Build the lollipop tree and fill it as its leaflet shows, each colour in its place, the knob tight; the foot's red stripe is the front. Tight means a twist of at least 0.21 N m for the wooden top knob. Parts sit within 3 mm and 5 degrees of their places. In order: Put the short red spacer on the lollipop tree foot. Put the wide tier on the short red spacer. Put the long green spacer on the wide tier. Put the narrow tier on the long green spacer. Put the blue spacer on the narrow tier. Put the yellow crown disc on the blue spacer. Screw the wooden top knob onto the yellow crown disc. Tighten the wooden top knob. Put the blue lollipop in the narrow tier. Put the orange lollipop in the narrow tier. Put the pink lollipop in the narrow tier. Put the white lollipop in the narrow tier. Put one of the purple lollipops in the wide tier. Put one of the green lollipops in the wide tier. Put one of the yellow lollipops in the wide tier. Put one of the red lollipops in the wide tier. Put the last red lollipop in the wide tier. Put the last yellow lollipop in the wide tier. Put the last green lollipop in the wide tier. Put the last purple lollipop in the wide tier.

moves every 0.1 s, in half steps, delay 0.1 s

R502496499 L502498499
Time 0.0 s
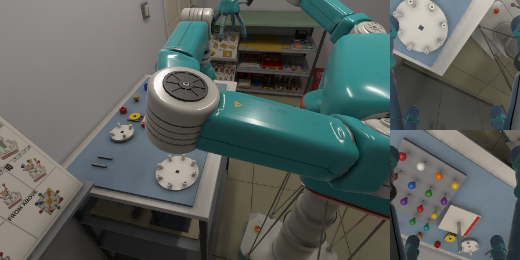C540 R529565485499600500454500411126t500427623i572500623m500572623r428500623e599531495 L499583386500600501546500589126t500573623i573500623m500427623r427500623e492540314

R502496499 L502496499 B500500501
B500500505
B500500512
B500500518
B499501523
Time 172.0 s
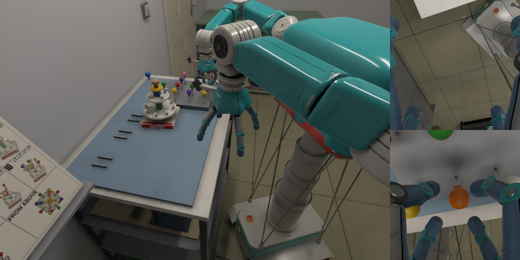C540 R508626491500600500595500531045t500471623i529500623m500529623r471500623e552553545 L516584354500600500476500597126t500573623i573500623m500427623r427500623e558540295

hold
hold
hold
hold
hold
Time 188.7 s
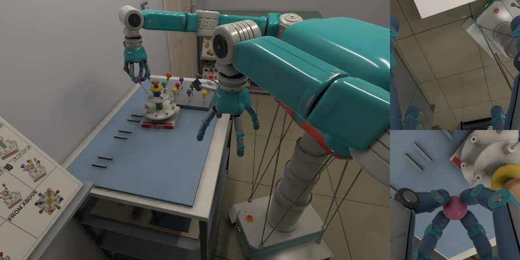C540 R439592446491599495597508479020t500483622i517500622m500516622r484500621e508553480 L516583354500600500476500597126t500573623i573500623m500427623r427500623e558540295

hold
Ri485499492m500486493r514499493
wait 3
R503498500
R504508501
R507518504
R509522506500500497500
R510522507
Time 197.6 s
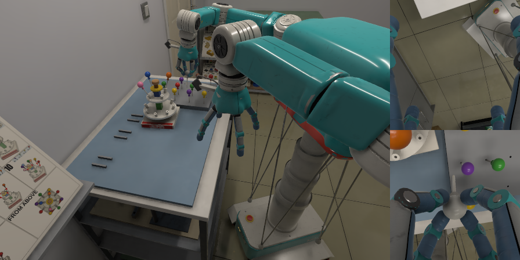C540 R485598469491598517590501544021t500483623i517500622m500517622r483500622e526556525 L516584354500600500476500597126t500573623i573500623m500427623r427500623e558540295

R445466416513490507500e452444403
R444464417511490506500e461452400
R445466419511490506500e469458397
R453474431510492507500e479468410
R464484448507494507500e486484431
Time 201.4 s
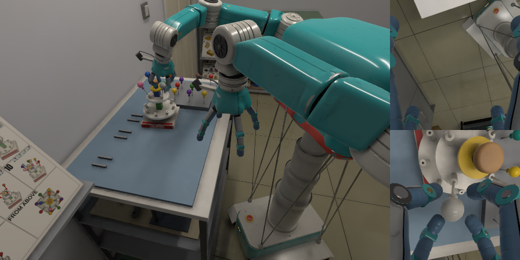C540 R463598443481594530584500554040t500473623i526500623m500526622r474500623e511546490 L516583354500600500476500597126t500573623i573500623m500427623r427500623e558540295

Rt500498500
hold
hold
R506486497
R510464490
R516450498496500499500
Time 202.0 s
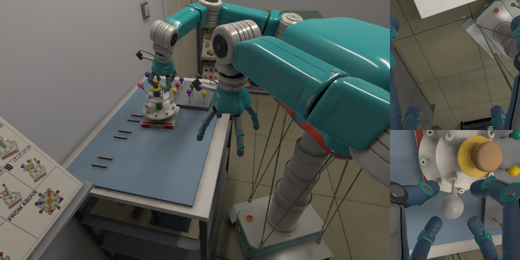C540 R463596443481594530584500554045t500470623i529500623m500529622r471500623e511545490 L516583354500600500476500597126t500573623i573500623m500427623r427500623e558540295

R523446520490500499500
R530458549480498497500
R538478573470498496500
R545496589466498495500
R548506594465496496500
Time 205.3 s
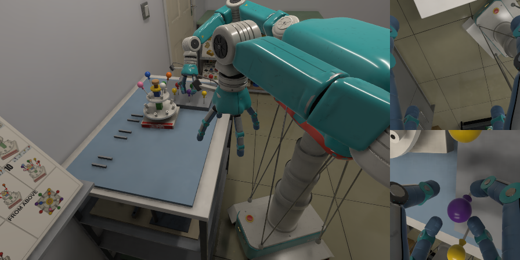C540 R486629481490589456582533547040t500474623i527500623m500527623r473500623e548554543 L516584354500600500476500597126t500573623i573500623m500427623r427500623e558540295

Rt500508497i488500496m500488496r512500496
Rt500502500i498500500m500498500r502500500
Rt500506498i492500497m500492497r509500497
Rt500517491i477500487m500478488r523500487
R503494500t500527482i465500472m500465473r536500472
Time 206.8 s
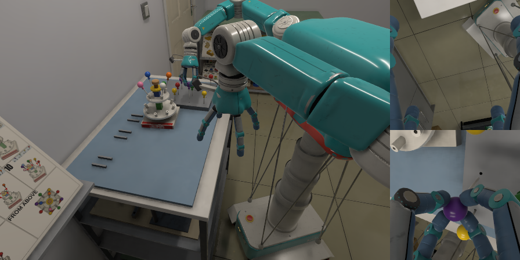C540 R487618482490589455582533546019t500484621i516500621m500517621r484500621e550550544 L516584354500600500476500597126t500573623i573500623m500427623r427500623e558540295

R492454500500508497500
R482460499497514494500
R472456497496520490500
R462448499496526487500
R458446498494530486500
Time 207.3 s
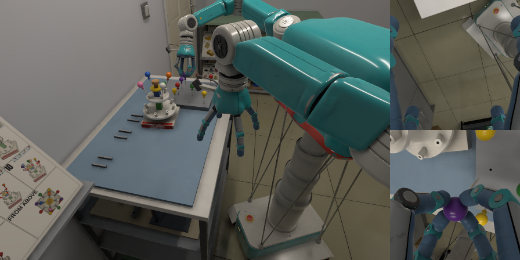C540 R482606482490588454589529535019t500484621i516500621m500517621r484500621e550547543 L516584354500600500476500597126t500573623i573500623m500427623r427500623e558540295

R455448498494530486500
R450454496496530487500
R445462496496532487500
R442472496496532487500
R441482495496530487500e456502465
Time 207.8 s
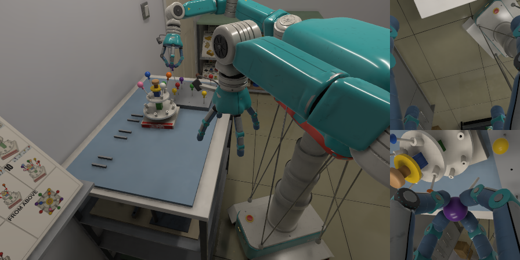C540 R467594481488587453598517506019t500484621i516500621m500517621r484500621e541548538 L516584354500600500476500597126t500573623i573500623m500427623r427500623e558540295

R438490495494530486500
R436494496494530486500t500517490i476501485r525501484
R439500496496530487500
R445504496496532487500
R445514496496532487500
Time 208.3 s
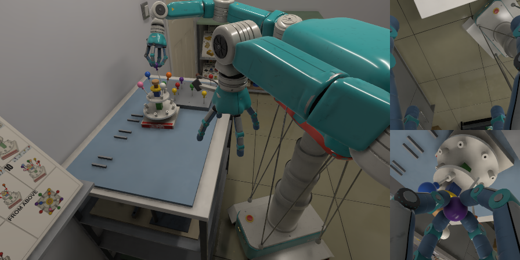C540 R450594480486587452597503477019t500484621i516500621m500517621r484500621e528550526 L516584354500600500476500597126t500573623i573500623m500427623r427500623e558540295

R445524496496530487500
R456538496496530487500
R470546499496528490500
R484542499497520492500
R493534496497512494500i476501485r524501484
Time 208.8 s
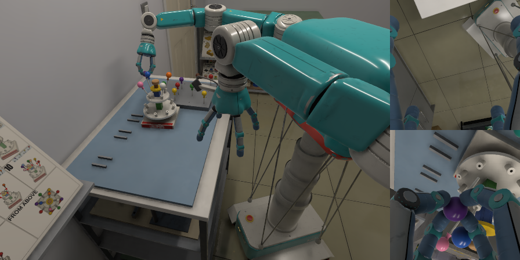C540 R438604479484587453587490451019t500484621i516500621m500517621r484500621e519556515 L516584354500600500476500597126t500573623i573500623m500427623r427500623e558540295

R500530492499506499500
R506526491
R507512496
hold
hold
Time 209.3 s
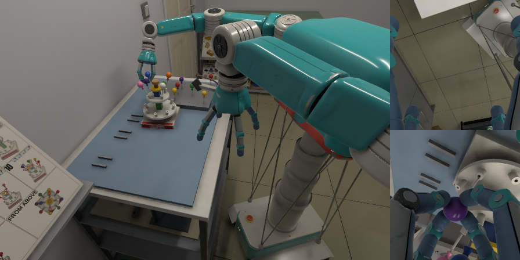C540 R438611478483586453585488448019t500484621i516500621m500517621r484500621e518560514 L516583354500600500476500597126t500573623i573500623m500427623r427500623e558540295

hold
hold
hold
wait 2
R501498501
hold
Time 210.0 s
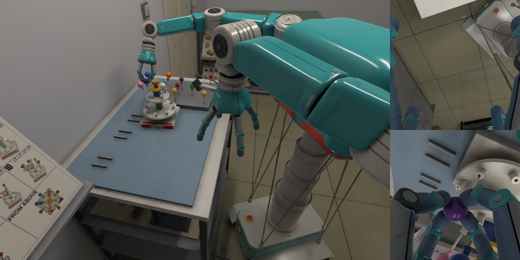C540 R438610477483586453585488448019t500484621i516500621m500517621r484500621e518560514 L516583354500600500476500597126t500573623i573500623m500427623r427500623e558540295

Ri476501485r524501484
Ri476501485r524501484
R503498500i476501485r524501484
R503500500i476501485r524501484
Ri476501485r524501484
Ri476501485m501476484r524501484
Ri476501485m501476484r524501484
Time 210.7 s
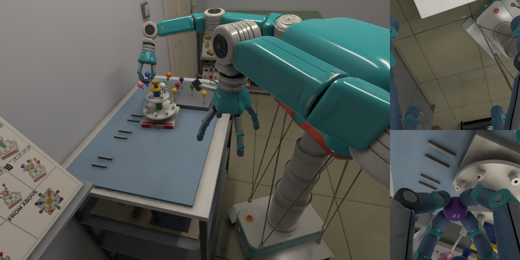C540 R438611478483586453585488448019t500484621i516500621m500517621r484500621e519560514 L516583354500600500476500597126t500573623i573500623m500427623r427500623e558540295

Ri476501485m501476484r524501484
Ri476502485m501476484r524502484
Ri476502485m501476484r524502484
R503498500i476502485m501476484r525502484
Ri476502485m501476484r525502484
Ri476502485m501476484r525502484
Ri476502485m501476484r525502484
Ri476502485m501476485r524502484
Ri476502485m501476485r524502484
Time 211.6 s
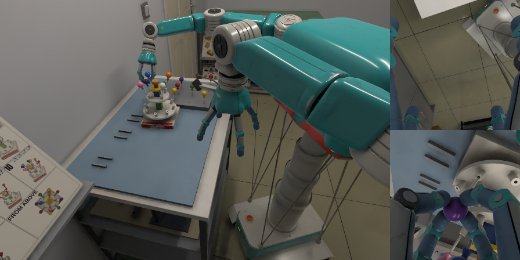C540 R438611477483586453585488448019t500484621i516500621m500517621r484500621e519560515 L516583354500600500476500597126t500573623i573500623m500427623r427500623e558540295

Ri476502485m501476484r524502484
Ri476502485m501476484r525502484
Ri476502485m501476484r525502484
Ri476502485m501476485r525502484
Ri476502485m501476485r525502484
Ri476502485m501476485r525502484
Ri476502485m501476484r524502484
Ri476502485m501476485r524502484
R504502499i476502485m501476485r524502484
R507512496i476502485m501476485r525502484
R508520494i476502485m501476484r525502484
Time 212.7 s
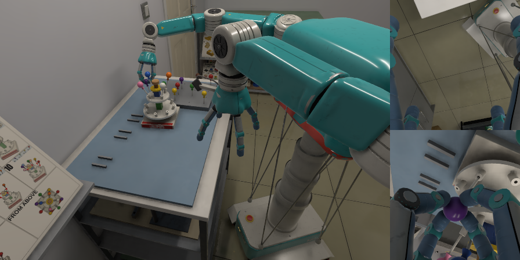C540 R438612477483586453585488448019t500484621i516500621m500517621r484500621e519561515 L516583354500600500476500597126t500573623i573500623m500427623r427500623e558540295

R508522491i476502485m501476484r525502484
R507516493i476502485m501476485r524502484
Ri476502485m501476485r524502484
R503500500i476502485m501476485r525502484
Ri476502485m501476485r525502484
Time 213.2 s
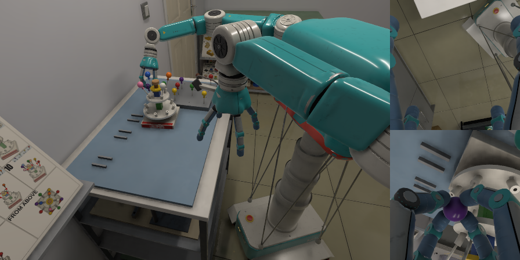C540 R439616476483586453585488448019t500484621i516500621m500517621r484500621e519562516 L516583354500600500476500597126t500573623i573500623m500427623r427500623e558540295

Ri476502485m501476485r525502484
Rt500509495i486501492m501486492r515501492
R503498500t500501500i498500500m500498500r502500500
Rt500499500i501500500m500501500r499500500
Rt500498500i502500500m500502500r498500500
Rt500497500i503500500m500503500r497500500
Rt500492500i508500500m500508500r492500500
Rt500490501i509500501m500509501r490500501
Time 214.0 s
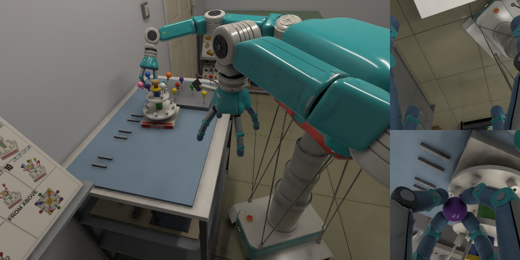C540 R439617476483586453585488448025t500481622i519500621m500519621r481500622e519563516 L516584354500600500476500597126t500573623i573500623m500427623r427500623e558540295

Ri508500501
Ri505500501m500505501
Ri503500501m500503501
Rt500499500
hold
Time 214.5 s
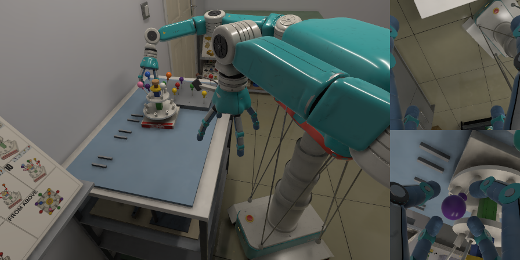C540 R439617476483586453585488448044t500471623i529500623m500529623r471500623e519563516 L516584354500600500476500597126t500573623i573500623m500427623r427500623e558540295

R504488504
R509468517
R512462528503496500500
R515472531508486500500
R515488531514476503500
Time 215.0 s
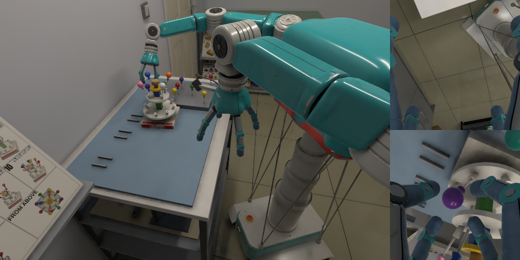C540 R441612479484587453585488449045t500471623i529500623m500529623r471500623e521560518 L516583354500600500476500597126t500573623i573500623m500427623r427500623e558540295

R515500531517472503500
R517506531518470501500
R517508531520468503500
R516506530520468503500
R516506530520468503500
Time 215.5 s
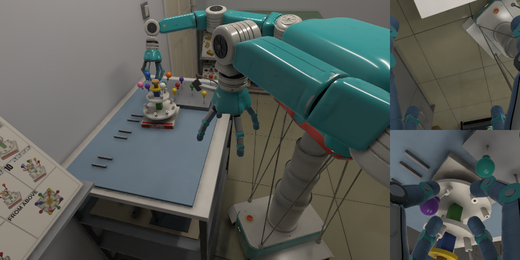C540 R445613488493593465596497472045t500471623i529500623m500529623r471500623e520558517 L516584354500600500476500597126t500573623i573500623m500427623r427500623e558540295

R516506527520470503500
R516506527520470503500
R514508528518468501500
R517514531518468501500
R519516532520470503500
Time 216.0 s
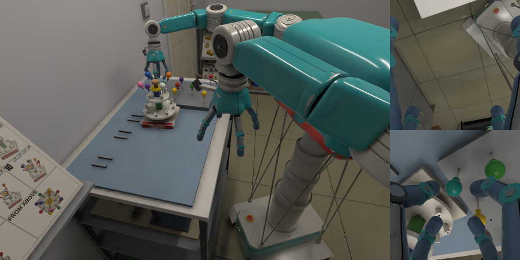C540 R449616496499598481600501502045t500471623i529500623m500529623r471500623e521557518 L516584354500600500476500597126t500573623i573500623m500427623r427500623e558540295

R517516531520470503500
R516520527517472503500
R513528518513478501500
R509532514508488500500
R504536507
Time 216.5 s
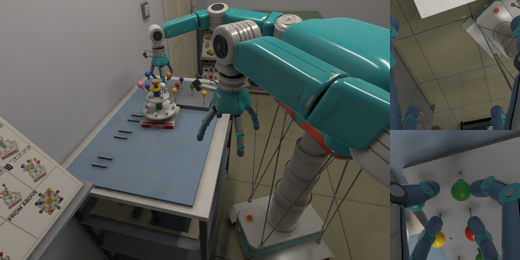C540 R453623504500600498596501528045t500471623i529500623m500529623r471500623e523558521 L516584354500600500476500597126t500573623i573500623m500427623r427500623e558540295

R504530501501498501500
R503514500
hold
hold
hold
hold
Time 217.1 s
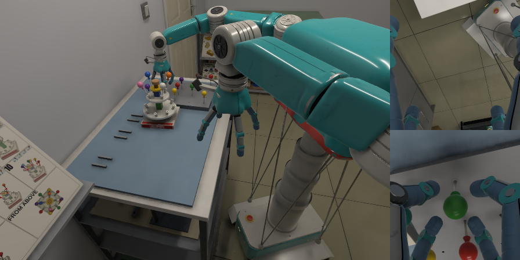C540 R453629504500600500595500531045t500471623i529500623m500529623r471500623e523561521 L516584354500600500476500597126t500573623i573500623m500427623r427500623e558540295

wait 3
R500494500t500506500i494500500m500494500r506500500
R500492500t500508500i493500500m500493500r507500500
Rt500508498i487500496m500487496r512500496
R501494501t500502500i497500500m500498500r502500500
Rt500503501i497500501m500497501r503500501
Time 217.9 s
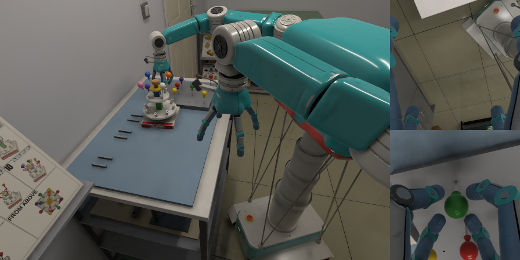C540 R453629504500600500595500531031t500478623i522500622m500522622r478500622e523560521 L516584354500600500476500597126t500573623i573500623m500427623r427500623e558540295

R501496501i499500502
Rt500504501m500497501r503500501
Rt500511495i483500493m500484493r516500493
Rt500502499i498500499m500498499r502500499
Rt500499500i501500500m500500501r500500501
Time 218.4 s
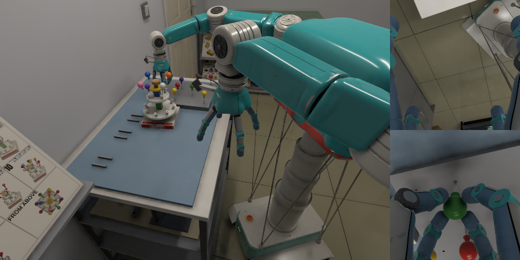C540 R453629505500600500595500531022t500483623i517500623m500518623r482500623e523560521 L516584354500600500476500597126t500573623i573500623m500427623r427500623e558540295

R503490500
R503484500
R501476501i499500500
R500468500m500499499
R500456500t500501500r501500499
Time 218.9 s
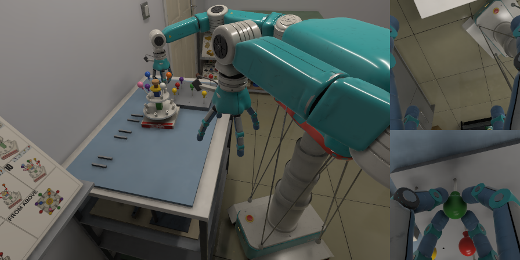C540 R453626505500600500595500531024t500481623i519500623m500519624r481500624e523559521 L516584354500600500476500597126t500573623i573500623m500427623r427500623e558540295

R501450501m500499499
R503446503
R503446500499500499500m500498499e504472499
R503454494493500499500
R504462487487500502500
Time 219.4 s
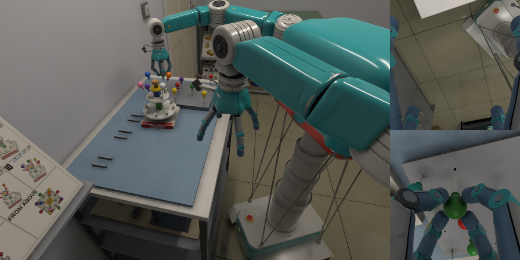C540 R453614505500600499595500531024t500482623i519500623m500518623r482500623e524553521 L516584354500600500476500597126t500573623i573500623m500427623r427500623e558540295

R507460479479500504500
R510454470473500505500i498500499r502500499
R514464457470500505500
R515480447469500503500t500501499
R515498447469500503500
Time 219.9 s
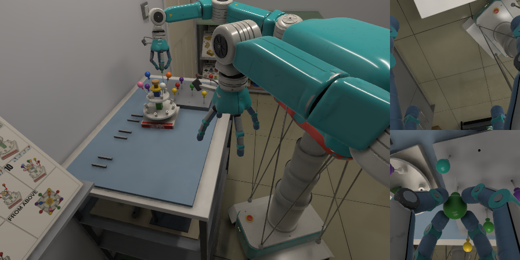C540 R455603495496597476595511529023t500482623i518500623m500518623r482500623e528551526 L516584354500600500476500597126t500573623i573500623m500427623r427500623e558540295

R512510450472500503500
R511518460479502502500t500502500i498500500
R507520473487502502500
R501522482
R500520486
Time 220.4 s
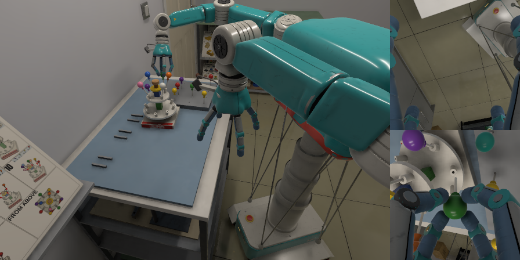C540 R457608484494591458595518526023t500482623i518500624m500518623r482500623e529555528 L516584354500600500476500597126t500573623i573500623m500427623r427500623e558540295

R501512493
Ri498500499m500498500
hold
R503496500
Rt500501499m500497499
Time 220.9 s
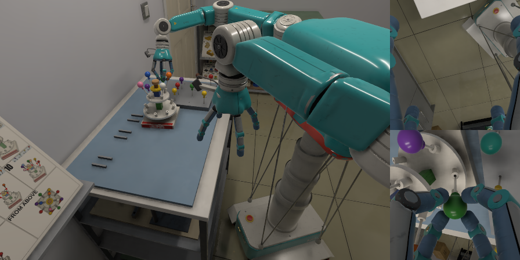C540 R457611482494591458595518526023t500482623i518500624m500518624r482500623e529556528 L516584354500600500476500597126t500573623i573500623m500427623r427500623e558540295

hold
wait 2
Ri497500499
hold
Rr502500500
hold
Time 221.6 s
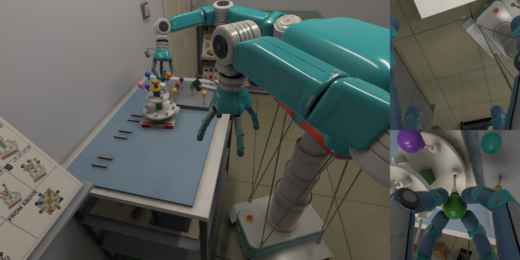C540 R457611482494591458595518526023t500482623i518500623m500518624r482500623e529556528 L516584354500600500476500597126t500573623i573500623m500427623r427500623e558540295

Rt500502499i498500498m500497498
R503494500501500504500
R504492501501502507500
hold
Ri498500500r503500499
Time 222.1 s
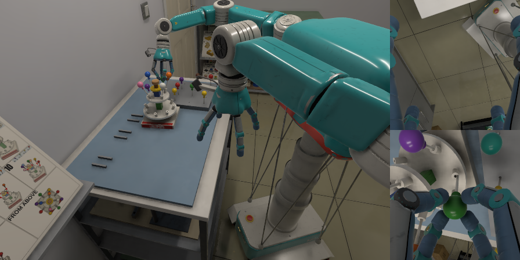C540 R457610482492591459595520526022t500482623i518500622m500518623r482500624e530555529 L516584354500600500476500597126t500573623i573500623m500427623r427500623e558540295

Rt500502500
hold
hold
Rm500497499
Ri497500499r502500498
